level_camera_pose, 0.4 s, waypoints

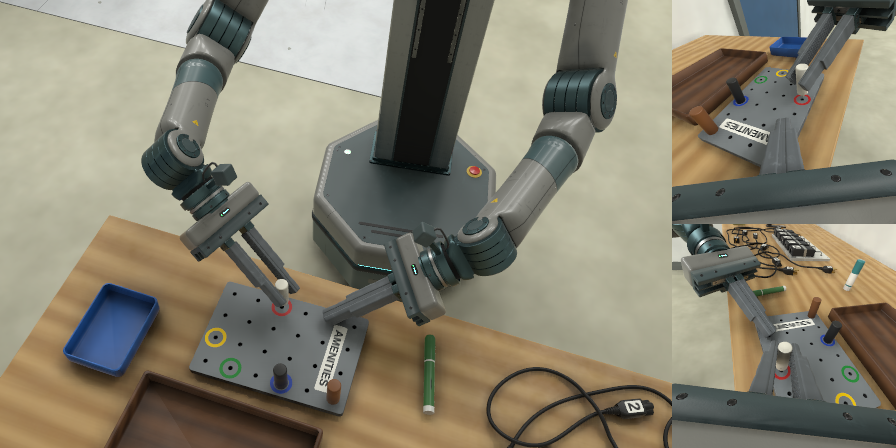R -47 851 481, 64 55 -54, -64 0 -77, 19. L 30 886 461, -84 50 -19, -23 0 97, 0. Camera 913, 3 81 58, 100 -4 0
R488713370564555446436500423019 L507721365416550481477500597000

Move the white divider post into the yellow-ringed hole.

R486712369564555447436500423000 L507726365417553481477500597000
